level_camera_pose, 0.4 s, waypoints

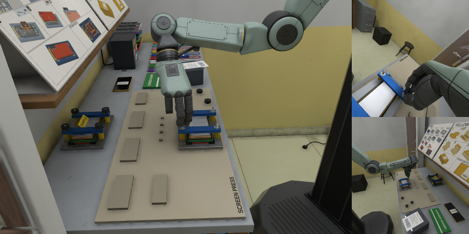R 3 410 705, 2 100 -2, 19 -2 -98, 17, tips 19 38 149, 31 75 150, 8 73 150, -14 52 67. Base. Camera 504, -2 50 87, 100 3 0
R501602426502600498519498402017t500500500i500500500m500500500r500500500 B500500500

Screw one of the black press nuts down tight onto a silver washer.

R501604426502600499519498402002t500511497i499496499m500495498r500499500
